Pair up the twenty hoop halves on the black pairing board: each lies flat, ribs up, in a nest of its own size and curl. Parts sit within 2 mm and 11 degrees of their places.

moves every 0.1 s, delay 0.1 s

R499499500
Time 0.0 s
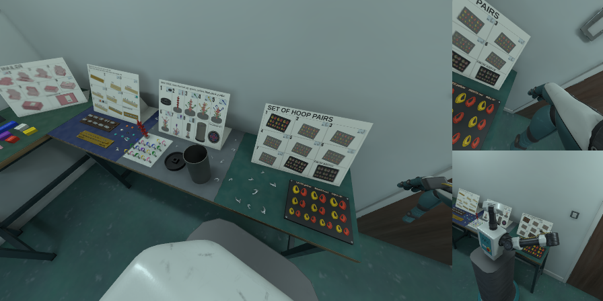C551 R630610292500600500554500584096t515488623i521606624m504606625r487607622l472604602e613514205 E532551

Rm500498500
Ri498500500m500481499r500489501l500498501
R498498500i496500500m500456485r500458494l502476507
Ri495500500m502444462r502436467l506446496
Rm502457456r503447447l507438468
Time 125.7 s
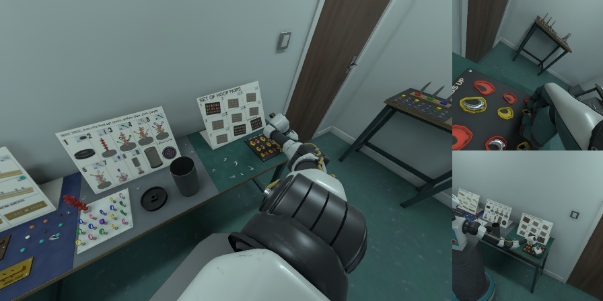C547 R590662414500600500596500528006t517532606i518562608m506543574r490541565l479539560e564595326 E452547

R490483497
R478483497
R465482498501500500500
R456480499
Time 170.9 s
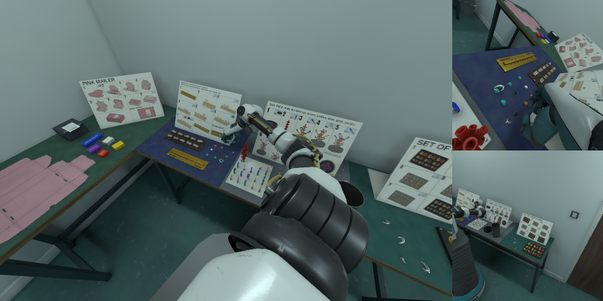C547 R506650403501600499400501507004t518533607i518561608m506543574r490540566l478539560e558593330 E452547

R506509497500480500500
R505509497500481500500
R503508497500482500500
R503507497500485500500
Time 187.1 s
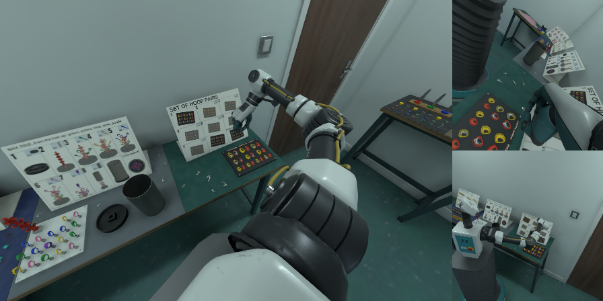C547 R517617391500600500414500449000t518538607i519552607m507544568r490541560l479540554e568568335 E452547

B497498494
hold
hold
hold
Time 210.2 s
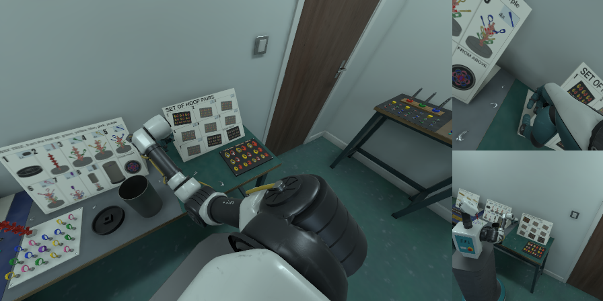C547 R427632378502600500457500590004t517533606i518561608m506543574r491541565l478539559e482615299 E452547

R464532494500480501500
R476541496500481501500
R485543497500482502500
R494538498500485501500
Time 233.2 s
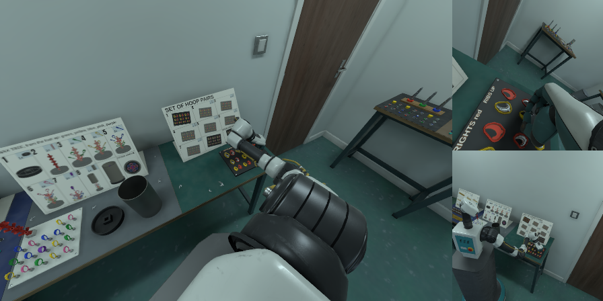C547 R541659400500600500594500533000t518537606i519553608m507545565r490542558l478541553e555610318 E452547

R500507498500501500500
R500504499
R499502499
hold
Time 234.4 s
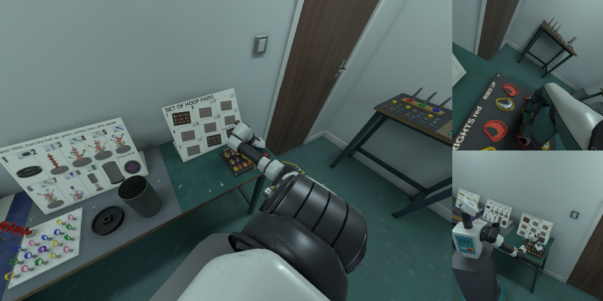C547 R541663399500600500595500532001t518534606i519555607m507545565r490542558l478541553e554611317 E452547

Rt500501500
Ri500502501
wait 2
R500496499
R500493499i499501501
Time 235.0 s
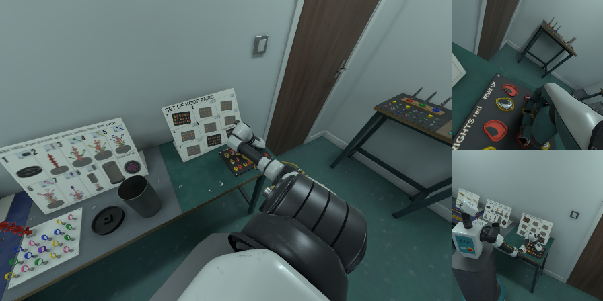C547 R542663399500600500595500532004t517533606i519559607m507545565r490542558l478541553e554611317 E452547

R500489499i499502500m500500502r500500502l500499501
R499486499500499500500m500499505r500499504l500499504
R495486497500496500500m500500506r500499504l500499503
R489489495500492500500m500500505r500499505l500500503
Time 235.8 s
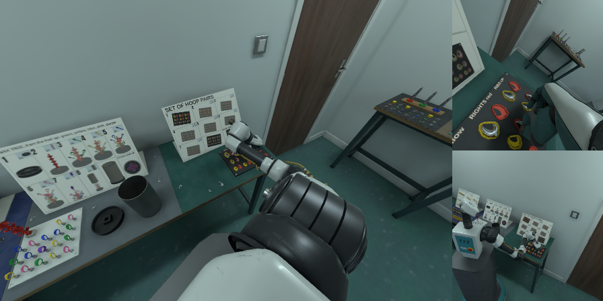C547 R534655396500600500587500550004t517533606i518561608m506543573r490540565l478540557e558610316 E452547

R469497488500480500500l501500501
R469496488500480500500
R469497488500480500500
R469498488500480500500l500499501
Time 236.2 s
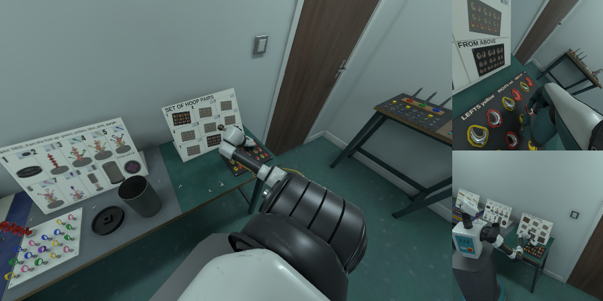C547 R523655392500600500572500569004t517533606i518561608m506543574r490540566l478540558e556614312 E452547

R469498488500480500500
R469498488500480500500
R469498488500479501500
R469498488500480501500l501500500
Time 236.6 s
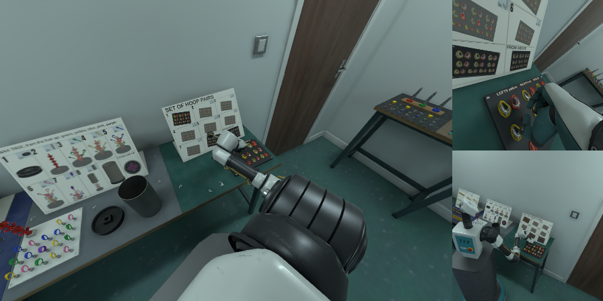C547 R509654387500600500546500589004t517533606i518561608m506543574r490540566l478539559e553619307 E452547

R470498488500480500500
R469498488501480500500
R469499488501480500500
R469499488500480501500
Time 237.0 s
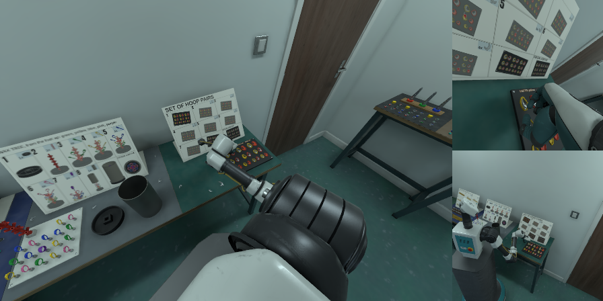C547 R497654383500600501520499598004t517533606i518561608m506543574r490540566l479539559e548623302 E452547

R469498488500480501500
R469498488500480500500
R469498488500480500500
R471498489500481500500
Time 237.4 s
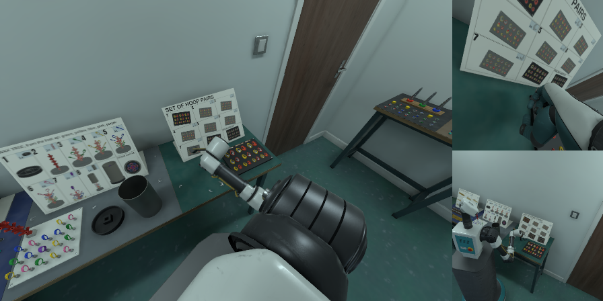C547 R485654378500600500492500600004t517533606i518561608m506543574r490540566l479539559e542627298 E452547

R481498492500487501500
hold
R499499499
hold
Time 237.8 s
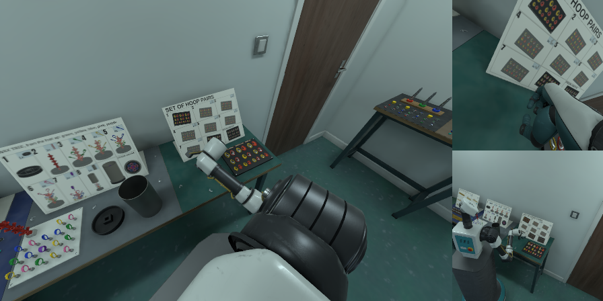C547 R479654376500600501477499597004t517533606i518561608m506543574r490540566l479539559e538629296 E452547

hold
hold
R487499494500492500500
R476498490500485499500
R469498488500480500500
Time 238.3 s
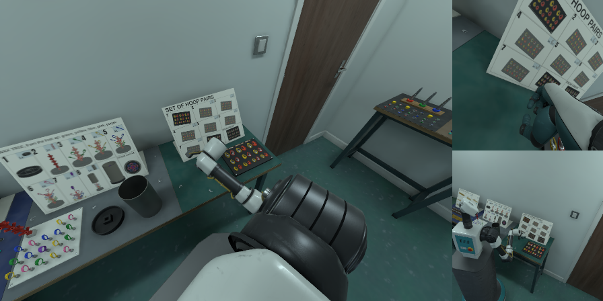C547 R477654375499600500473500596004t517533606i518561608m506543574r490540566l479539559e537629296 E452547

R469498488500480500500
R469498488500480500500
R469498488500480500500
R470498488500480500500
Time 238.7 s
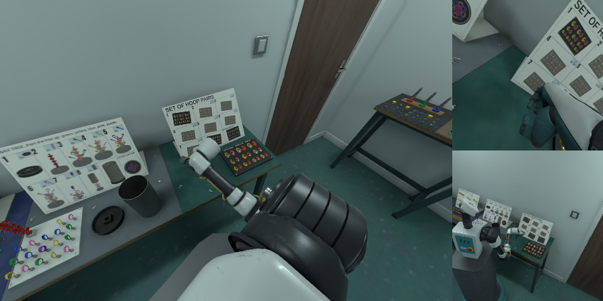C547 R465654371500600500448500585004t517533606i518561608m506543574r490540566l479539559e529630294 E452547

R470498488500480500500
R469498488500480500500
R469498488500480501500
R470498488500480501500
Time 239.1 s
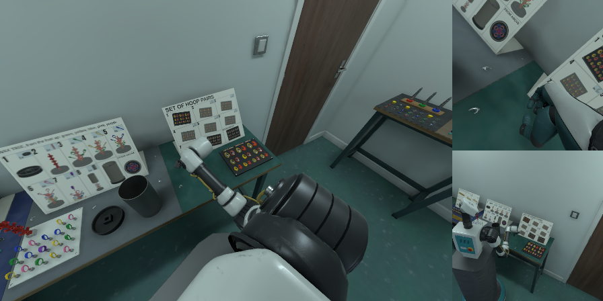C547 R453653366500600500426500567004t517533606i518561608m506543574r490540566l479539559e519630293 E452547

R470498487500480500500
R469498487500480500500
R469499488500480500500
R469499488500480501500
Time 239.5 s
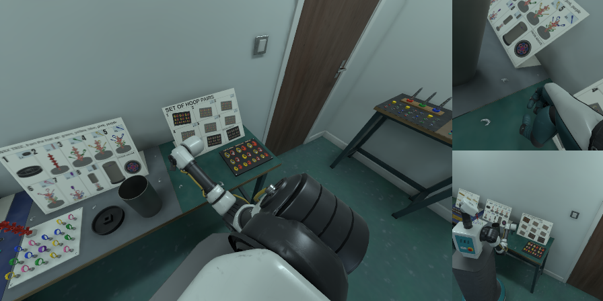C547 R441653362500600500410500544004t517533606i518561608m506543574r490540566l479539559e510629294 E452547

R470499488500480501500
R470500487500480500500
R471501488500480500500
R472503488500481500500
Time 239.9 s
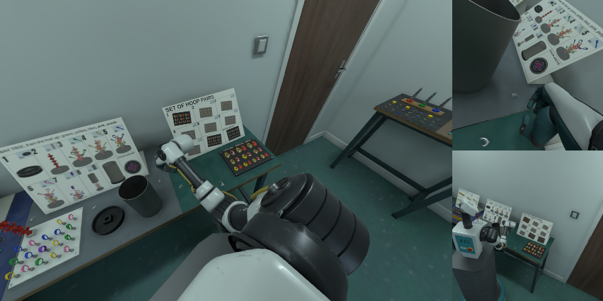C547 R428654357500600500402500517004t517533606i518561608m506543574r490540566l479539559e500626296 E452547

R475504490500482500500
R480506491500485500500
R486506494500489501500
R492504495500493501500
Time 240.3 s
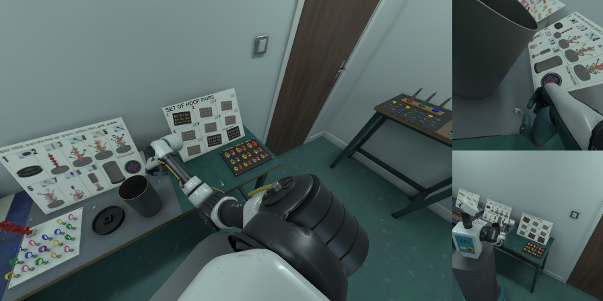C547 R418656354500600500400500492004t517533606i518561608m506543574r490540566l479539559e491621298 E452547

R496501497501496500500
hold
hold
hold
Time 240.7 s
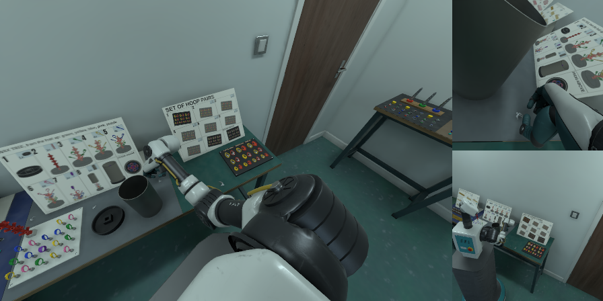C547 R416658353500600501401500485004t517533606i518561608m506543574r490540566l479539559e489620299 E452547

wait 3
R499505500
R498512502499500500500
R498515503
R498513503
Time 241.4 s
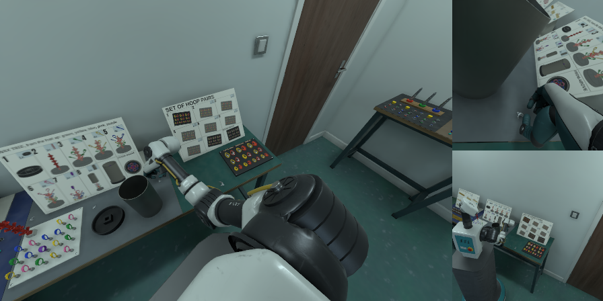C547 R415660353500600500401500485004t517533606i518561608m506543574r490540566l479539559e489619299 E452547

R499510501
R499507500
R500504499
R500502499
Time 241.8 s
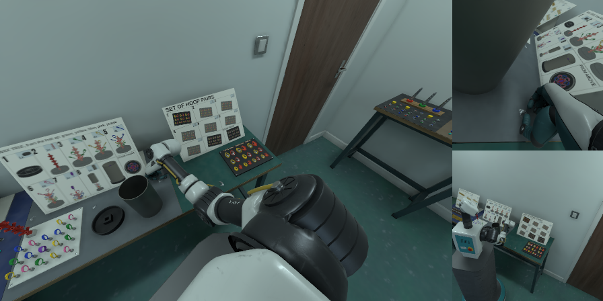C547 R415666354500600499401500485004t517533606i518561608m506543574r490540566l479539559e489619300 E452547

hold
hold
Rt500504500i500496500
hold
Ri501495500
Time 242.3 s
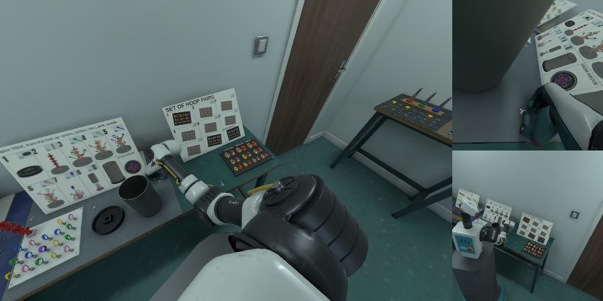C547 R415666355500600500401500485004t518533606i518561607m506543574r490540566l479539559e489619300 E452547

Rt500502500i501495500
hold
Rt500501500i500495500
Rt500502500i500495500
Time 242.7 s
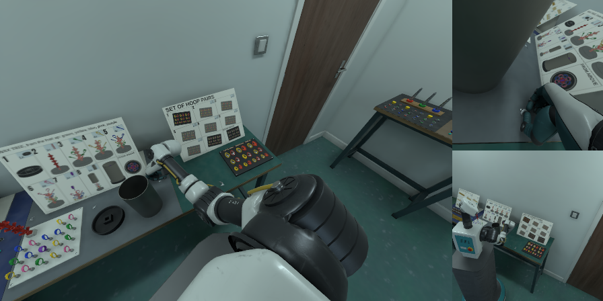C547 R415666355500600500401500485000t518537606i519557608m506543574r490540566l479539559e489619300 E452547

R500500498
Rt500499500i500499500
Rt500501498i500498498m500500499r500500498l500500499
Ri501497498m501500497r500500497l500500497
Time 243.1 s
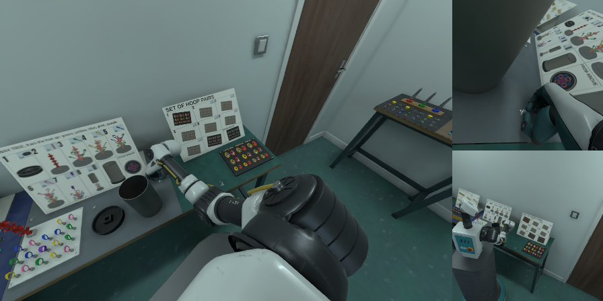C547 R415666355500600500401500485000t517537607i519554608m506543574r490540566l479539559e489619300 E452547

Rt501503498i501496498
Rm500500497r500500497
Rm500500497r500500497l501501498
Rm500500497l501501498
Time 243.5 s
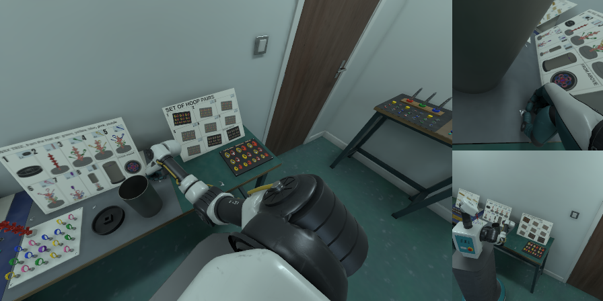C547 R415666355500600500401500485000t517537606i519553607m507543571r490540563l479539557e489619300 E452547

Ri500497500m500500497r500500497l501501498
R501498498m500500497r500501498l500501498
R501497498
R500495499
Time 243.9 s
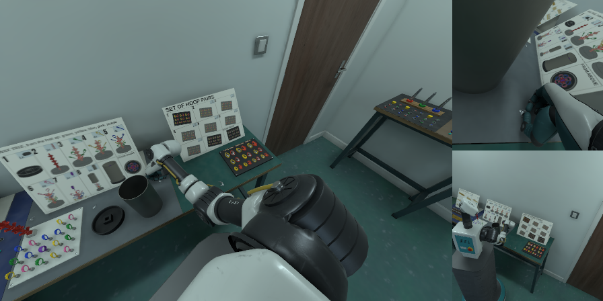C547 R415666355500600500401500485000t518537606i519553607m507543568r490540560l479540554e489619300 E452547

R500492499m500501499r500501499
R500489499t500503499i500498499m500501500
R500488499m500501501r500501500l500499501
R500490499m500500502r500500501
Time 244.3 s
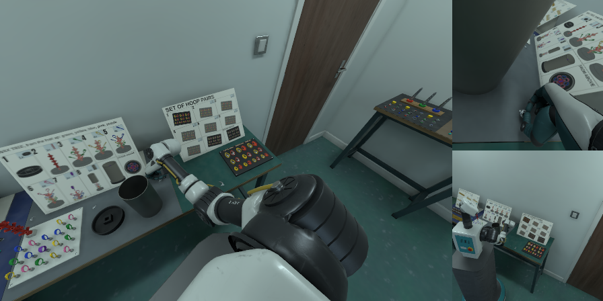C547 R415664354500600500401500485000t518537606i519553608m507544565r490541559l479541553e489619300 E452547

hold
hold
hold
R505494501500499500500
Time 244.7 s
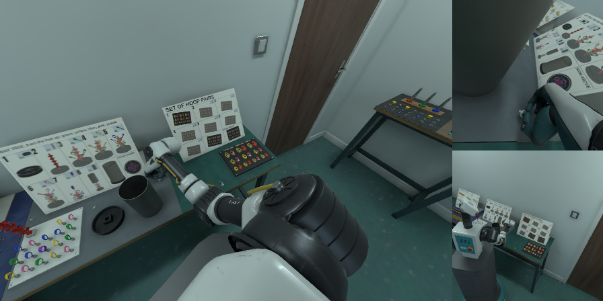C547 R415662354500600500401500485000t517537606i519553608m507544567r490541560l478540554e489619300 E452547

R513490503
R524488507500499501500
R533490510500499500500
R542492514500498500500
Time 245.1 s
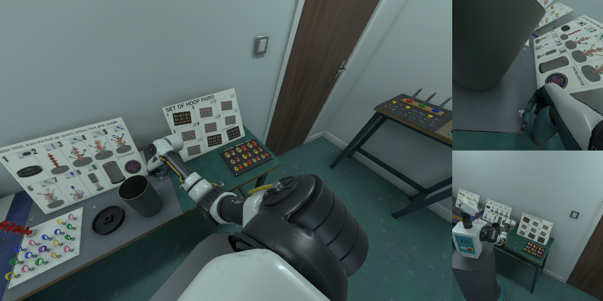C547 R420660356500600500401500484000t517537606i519553608m507544567r490541560l478540554e493620302 E452547

R548493516500498500500
R550494517500498500500
R551495517500498500500
R551496517499498500500
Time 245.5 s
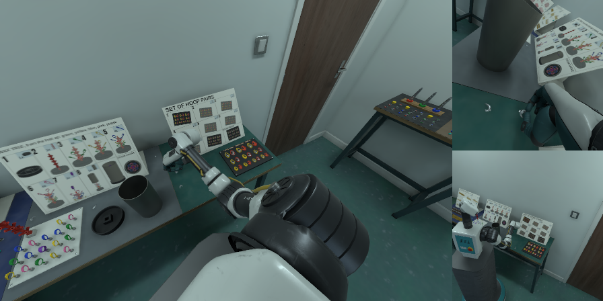C547 R438657363499600500402500482000t517537606i519553608m507544567r490541560l478540554e509622308 E452547

R551496517499498500500
R550495517500498500500
R551496517500498500500
R551495517500498500500
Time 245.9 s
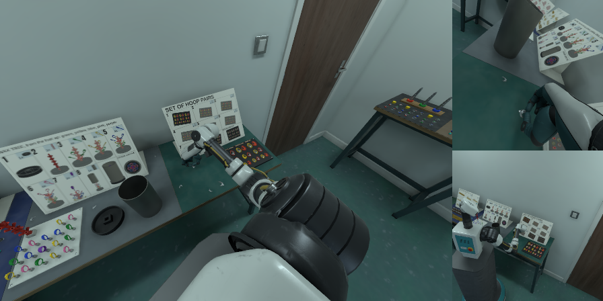C547 R458656370499600500402499479000t517537606i519553608m507544567r490541560l478540554e530619316 E452547

R551496517500498500500
R551496517500498500500
R551496517500498500500
R551495517500498500500
